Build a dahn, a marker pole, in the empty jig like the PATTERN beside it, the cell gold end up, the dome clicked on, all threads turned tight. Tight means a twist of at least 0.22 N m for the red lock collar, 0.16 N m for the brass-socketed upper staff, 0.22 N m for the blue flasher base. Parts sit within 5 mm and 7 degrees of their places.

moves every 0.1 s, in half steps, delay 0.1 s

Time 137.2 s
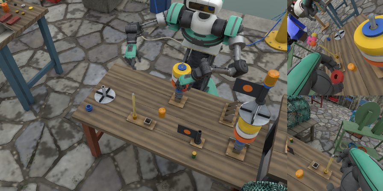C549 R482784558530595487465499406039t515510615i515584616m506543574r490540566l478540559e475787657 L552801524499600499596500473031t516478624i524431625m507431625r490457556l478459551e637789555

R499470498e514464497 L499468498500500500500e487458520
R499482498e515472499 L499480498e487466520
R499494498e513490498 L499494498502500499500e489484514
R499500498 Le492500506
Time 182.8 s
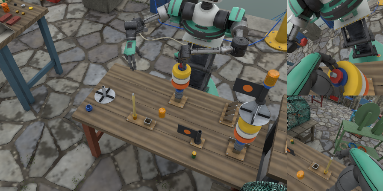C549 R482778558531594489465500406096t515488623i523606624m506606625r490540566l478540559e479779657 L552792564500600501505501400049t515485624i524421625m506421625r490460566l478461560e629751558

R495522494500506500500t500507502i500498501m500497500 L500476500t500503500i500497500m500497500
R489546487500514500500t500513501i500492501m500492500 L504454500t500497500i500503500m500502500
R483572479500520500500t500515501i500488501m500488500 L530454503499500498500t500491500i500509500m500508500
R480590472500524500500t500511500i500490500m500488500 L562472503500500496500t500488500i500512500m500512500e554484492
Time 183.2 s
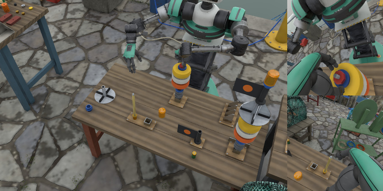C549 R479787555530594486456500410084t515499625i523597627m506599625r490540566l478540559e480783658 L555785564500600500505500400045t515483624i524424625m506423625r490460566l478461560e631748558

R478602469500526500500t500510500m500488500 L589504499500500491500t500489500i500512500m500511500e580496490
R478606468499528503500t500512500i500493499m500488500 L602534499501500488500t500491500i500505500e587514491
R477608467499530503500t500513500i500489500m500488500 L602554499502500486500t500497500i500505500m500504500e587524495
R477608467500530500500t500510500i500489500m500488500 L598564499502500481500t500497500m500504500e573526500
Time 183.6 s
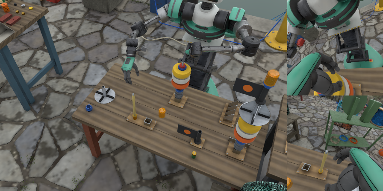C549 R475807549526595481441500419062t515511625i523589626m506586625r490540566l478540559e482789658 L572788564506600500505500400023t515472624i524434625m506433625r490460566l478461560e645748557

R476610469500530500500t500503500i500489500m500495500 L592574497502500477500t500498499m500501499e559528502
R475608468498530501500t500502500i500495500m500495500 L586580494502500477500t501490498i499505499m500504499r500500498l501500498e551528504
R478602469498528501500i500495500 L580584490502500477500t500499500i500501500m501500500r500500501l501500500e538528504
R481592474501524502500t500504499i500499499m500496499l501500500 L576588487501498475500t500493498i499504498m500504499r500500499l500500499e529530504
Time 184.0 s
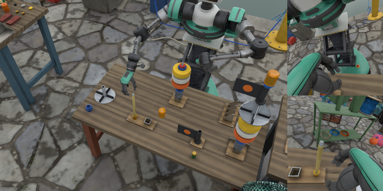C549 R469833541522594475424500435045t515517625i523577626m506576625r490540566l478540559e489798653 L595807563524597501505500400013t516466623i523439625m506437624r490460565l479461559e660756557

R483568479501520502500t500501500i500498500m500499500 L573588485501498475500t499504501i500498500m500499501r500500501l500500501e522530505
R488548486500514500500 L573588485502500477500e518530505
R496522493498508501500 L569580482502500481500
R499506498 L565572482501500484500
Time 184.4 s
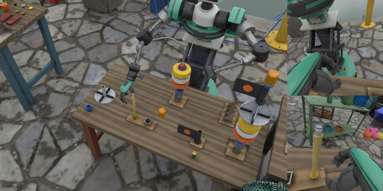C549 R466844537519594473418501443042t515519624i523576626m506575625r490540566l479540559e493800649 L609824560538592503505501400016t515469624i523438625m506437625r490460566l479461559e664761558

L553556485499500489500
L537538489499500494500
L520518495
hold
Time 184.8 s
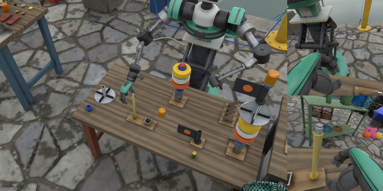C549 R466844537518594473417500444042t515518625i523575626m506575625r490540566l479540559e493800649 L620835557545589503506500400018t515470624i523437625m506436625r490460566l479461559e668766560

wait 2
L500500500
L500500500
R507504492
R517512476
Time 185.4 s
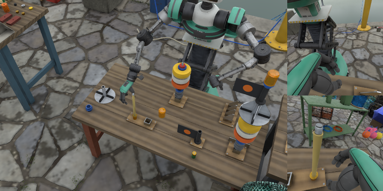C549 R466844537518594473417500444042t515518625i523575626m506575625r490540566l479540559e493800648 L620835557545589503506500400018t515470624i523437625m506436625r490460566l479461559e668766560

R528518462502498499500t500505500i500495500m500495500
R532520456
R530520461t500505500i500494500m500495500
R523514469t500505500i500494500m500495500
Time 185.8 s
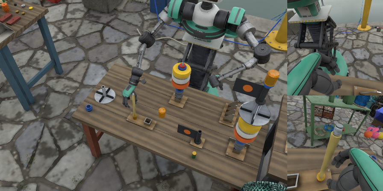C549 R471847530519595474418501443035t515521625i523572626m506572625r490540566l479540559e498800641 L620835557545589503506500400018t515470624i523437625m506436625r490460566l479461559e668766560

R514508480t500505500i500494500m500495500
R506502490t500505500i500494500m500495500
Rt500505500i500494500m500495500
Rt500505500i500494500m500495500
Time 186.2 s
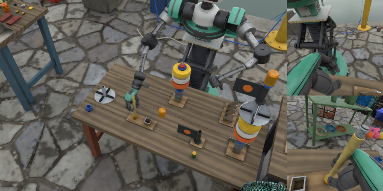C549 R474850525519595474418500443022t515528625i523564626m506565625r490540566l479540559e501799636 L620835557545589503506500400018t515470624i523437625m506436625r490460566l479461559e668766560

Rt500505500i500494500m500495500
Rt500505500i500494500m500494500
Rt499505500i500494500m500494500
Rt499501500i500493500m500499500
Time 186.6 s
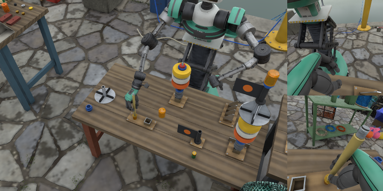C549 R474850525519595474418500443012t516532625i523558626m506560626r490540566l479540559e501799636 L620835557545589503506500400018t515470624i523437625m506436625r490460566l479461559e668766560

Rt500505499i500497499m500498499
Rt501511496i499496497m500496497r500500498l500500499
Rt502515495i499496497m500494497r500500497l500500497
Rt501512496i499496498
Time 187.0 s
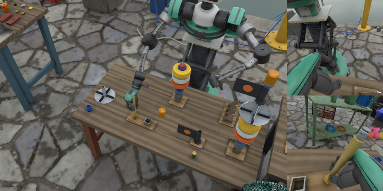C549 R474850525519595474418500443009t515533625i524555626m506559626r490540566l479540559e501799636 L620835557545589503506500400018t515470624i523437625m506436625r490460566l479461559e668766560

Rt501510497r500500497
Rr500500497l501500498
Rl501501498
Ri498495498r500500497l500501498
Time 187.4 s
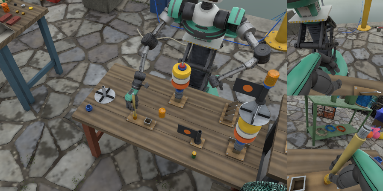C549 R474850525519595474418500443008t516534624i524556626m507559625r491540560l479540555e501799636 L620835557545589503506500400018t515470624i523437625m506436625r490460566l479461559e668766560

Rt501511497i498494498l500500498
Rr499500497l500500498
Rr499501498l500500498
R501484502l500501498
R501460502
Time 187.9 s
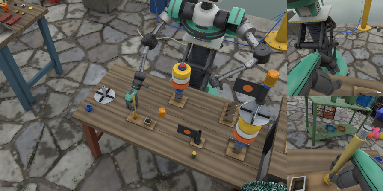C549 R474850525519595474418501443008t516534625i523556626m507559625r490540558l479541552e501799636 L620835557545589503506500400018t515470624i523437625m506436625r490460566l479461559e668766560

R509434505500496500500t501512496m499493497r500501499l500501499
R524416513500488500500t501513495r500501499
R541408525500480500500t501514495i499493497m499492497e467490532
R557406534500474500500r500501499e465490537
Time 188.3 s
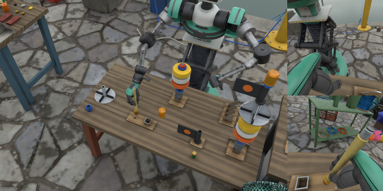C549 R479833528520595475422500437007t516535624i523555626m506559625r490541557l478542551e496798641 L620835557545589503506500400018t515470624i523437625m506436625r490460566l479461559e668766560

R566406539500470500500r500502499e468488536
R569406540500468500500e473484527
R569406540501466497500
R570406539501466497500
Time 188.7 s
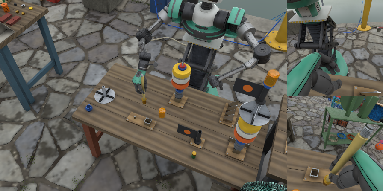C549 R494813537525595480438500421007t516535624i524555625m506558625r490543556l478542551e490795647 L620835557545589503506500400018t515470624i523437625m506436625r490460566l479461559e668766559

R570404539500466500500
R569404540500468500500
R570404539501468497500
R570404539501466497500
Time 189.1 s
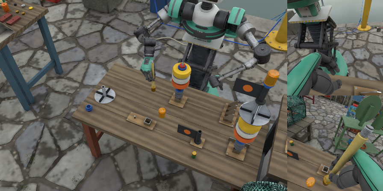C549 R509793546529595487458500409007t516535624i524555625m506558625r490543556l478542551e488790647 L620835557545589503506500400018t515470624i523437625m506436625r490460566l479461559e668766559

R570406539500466500500
R570406539500468500500
R571404541502468499500e502458468
R570404539501466497500
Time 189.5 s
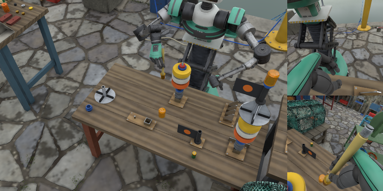C549 R522776553531595493478500402007t516535624i524555625m506558625r490543556l478542551e488785643 L620835557545589503506500400018t515470624i523437625m506436625r490460566l479461559e668766559

R568406538499468498500
R564414535500470500500
R554428529502476499500
R540446523502482499500e508464476
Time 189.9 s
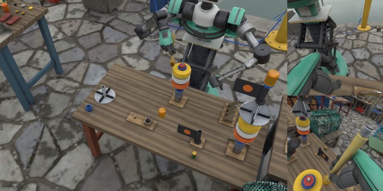C549 R538756562532595501502500400007t516535624i524555625m506558625r490543556l478542551e490774633 L620835557545589503506500400018t515470624i523437625m506436625r490460566l479461559e668766560

R525466515500488500500e500472491
hold
R501494502
R500498500501500497500
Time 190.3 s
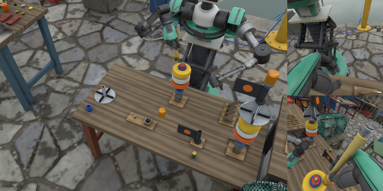C549 R541752564532595503508500400007t516535624i524555625m506558625r490543556l478542551e491770632 L620835557545589503506500400018t515470624i523437625m506436625r490460566l479461559e668766559

R500498500
hold
hold
R519504502498500501500
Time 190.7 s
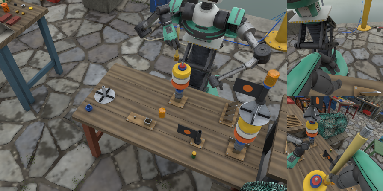C549 R541752564533594503508501400007t516535624i524555625m506558625r490543556l478542551e491770632 L620835557545589503506500400018t515470624i523437625m506436625r490460566l479461559e668766559

R538510504497500504500
R546514504
R546514504499500503500
R533516504499500503500t499513496
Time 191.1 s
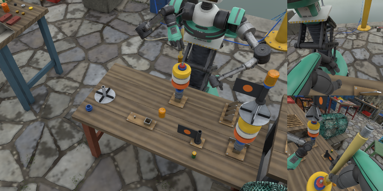C549 R550755564531595502508500400007t516535624i524555625m506558625r490543556l478542551e493772630 L620835557545589503506500400018t515470624i523437625m506436625r490460566l479461559e668766559

R517516503
R507510501
hold
hold
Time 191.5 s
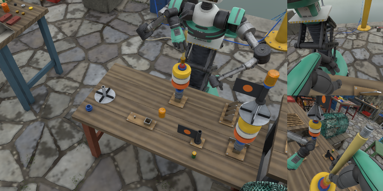C549 R552758565530595502508499400007t515535624i524555625m506558625r490543556l478542551e493773629 L620835557545589503506500400018t515470624i523437625m506436625r490460566l479461559e668766559

hold
R501500502
R501502502
R500506500
R500508500
R500510500
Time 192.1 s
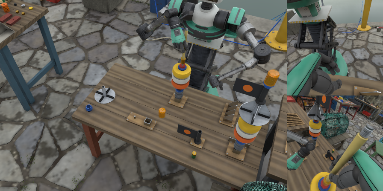C549 R552759565530595502508499400007t515535624i524555625m506558625r490543556l478542551e493774630 L620835557545589503506500400018t515470624i523437625m506436625r490460566l479461559e668766559

R500510500
R497510499502500499500
R497508499
R499504498
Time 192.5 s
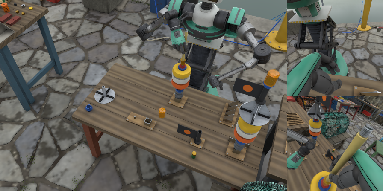C549 R552761564531595502508500400007t515534624i524554625m506558625r490543556l478542551e493775631 L620835557545589503506500400018t515470624i523437625m506436625r490460566l479461559e668766559

hold
Rt501514495m500492496
hold
R500504500502506499500t501516495i498494498
R499502503502536499500t501517494m500491496
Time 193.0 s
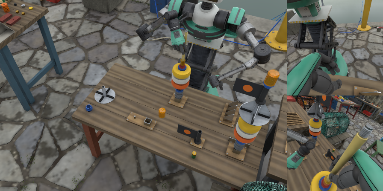C549 R552761564530595502508500400007t515534624i524554625m506558625r490543556l478542551e493776631 L620835557545589503506500400018t515470624i523437625m506436625r490460566l479461559e668766560

R499502503500568500500i498493497e488468503
R502502504500592500500e482424504
R503502505502606499500e490384498
R503504505502612499500e514368484
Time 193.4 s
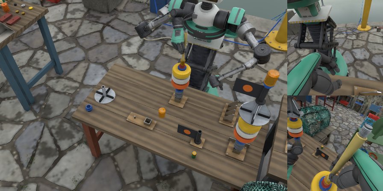C549 R552761564528595486455500411007t515535624i523554625m506558625r490543556l478542551e490761631 L620835557545589503506500400018t515470624i523437625m506436625r490460566l479461559e668766559

R502504504503610501500e540370474
R503504501503600501500e557364479
R502504499500586500500t501513496i499495498m500493497e562372494
R498504501500554500500t500504499i500498500m500498499e547414501
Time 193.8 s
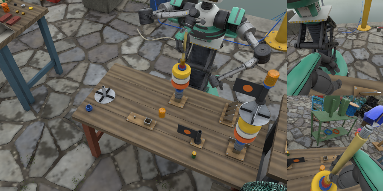C549 R552761565513595472408501460007t515535624i523554625m506558625r490543556l478542551e497739627 L620835557545589503506500400018t515470624i523437625m506436625r490460566l479461559e668766560

R498504501500518500500t500499500i500501500m500501500e516460510
R497504499496474497500t500499500i500501500m500501500e481478534
R496504502494440496500t500498500i500502500m500502500
R495502503491418495500t500498500i500503500m500503500e424530568
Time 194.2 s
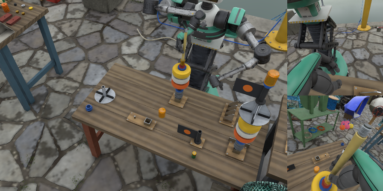C549 R551762564508594468403500475010t515532624i524555625m506559625r490543556l478542551e501726631 L620835557545589503506500400018t515470624i523437625m506436625r490460566l479461559e668766559

R496504500490410494500t500495500i500508500m500506500r500499501l500499501
R496512500492406493500t499489499i500514500m500511500r500499502l500498504
R497524499492404493500t499483499i500517500m500513500r500498506l500499503e435576572
R498532496493404490500t500488499r500499504l501499505e452572561
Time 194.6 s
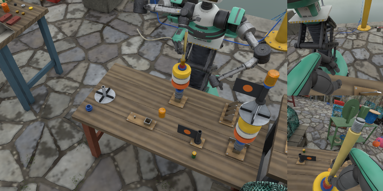C549 R551764565533592478443501418028t515524624i524566625m506568625r490542557l478540553e482740649 L620835557545589503506500400018t515470624i523437625m506436625r490460566l479461559e668766559

R498532496495404489500t500496500r500497504l501499504
R497530495496406491500r500498504l501499504
R500532491497406495500t500502501
R502532490496406497500l500500502
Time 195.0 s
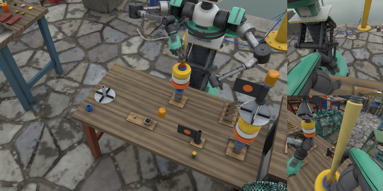C549 R551771565545589505509501400043t515517624i524575625m506575625r490539563l479539558e479753651 L620835557545589503506500400018t515470624i523437625m506436625r490460566l479461559e668766560

R503532492497408499500r500501501
R504534494497408499500r500501501
R506534495499408498500i500501501r500501501e552522415
R507534496500408500500
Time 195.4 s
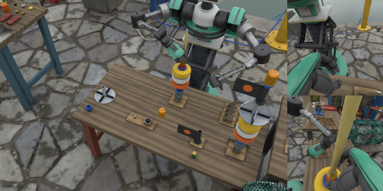C549 R551779564532589532571500429043t515517625i524575625m506575625r490540565l478539560e487761635 L620835557545589503506500400018t515470624i523437625m506436625r490460566l479461559e668766559

R507530496498410501500t500503500i500498501m500498501r500500501
R508518498498418501500t500506500i500494500m500496501
R506506499498430501500i500493500m500495501
R503500501498458501500t500505500i500493500m500494500
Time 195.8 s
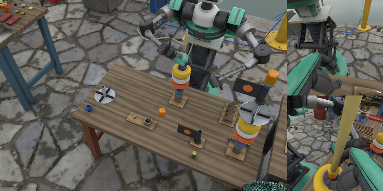C549 R552784564510589544598499479039t515520625i524574626m506574626r490540566l478539560e499762622 L620835557545589503506500400018t515470624i523437625m506436625r490460566l479461559e668766559

Rt500505500i500493500m500494500
Ri500493500m500494500
Rt500505500i500493500m500494500
Rt500505500m500494500
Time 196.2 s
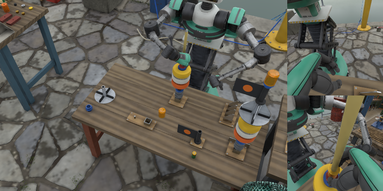C549 R552784564502589545600499497025t515526625i524565626m506567626r490540566l479539560e505761617 L620835557545589503506500400018t515470624i523437625m506436625r490460566l479461559e668766559

Rt500502499i500497499m500498499
Rt500508498i499494498m500496498r500500499l500500499
Rt501515496i498492497m500494497r500500497l501500497
Rt502519494i498490496m499492496
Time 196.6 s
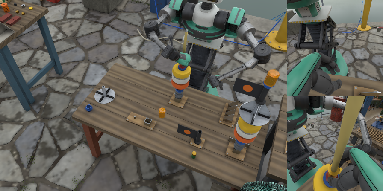C549 R552784564502589545600500497021t515527625i524563626m507564626r490540565l479539559e505761617 L620835557545589503506500400018t515470624i523437625m506436625r490460566l479461559e668766559

Ri498490497r500500497
R500498500500504500500t502518495i498489497m499491497r500500497l501500497
R496498500500532500500r500500497e464500527
R494498501500564500500m500491497r500500497
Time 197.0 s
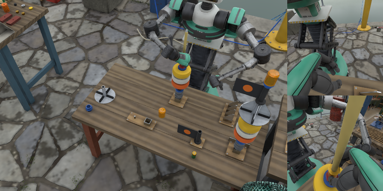C549 R552784564503589545600500493020t515528624i524562626m506563625r490540562l479539556e505761618 L620835557545589503506500400018t515470624i523437625m506436625r490460566l479461559e668766559

R490500503500588500500r500500497l500500498
R489500505500600500500e411506601
R492500506500604500500e420492610
R495500507499604498500r499501498l500501498e436482607
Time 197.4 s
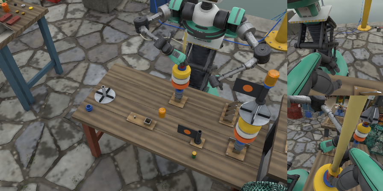C549 R551784564532590531568501427020t514528624i524562626m506563626r491540559l479539553e484762639 L620835557545589503506500400018t515470624i523437625m506436625r490460566l479461559e668766560

R495500509499600498500e453474594
R497500508499596498500
R499500507499590498500
R502500508502588499500r500502499l500501499
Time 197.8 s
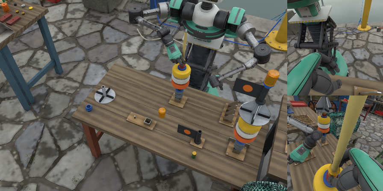C549 R551784565545589504511499401020t514528624i524562626m506563626r490540557l479540552e478757653 L620835557545589503506500400018t515470624i523437625m506436625r490460566l479461559e668766559

R502500508502590499500e506492486
R503500505500598500500e516492455
R504500505499604498500
R507500505502606499500e556460397
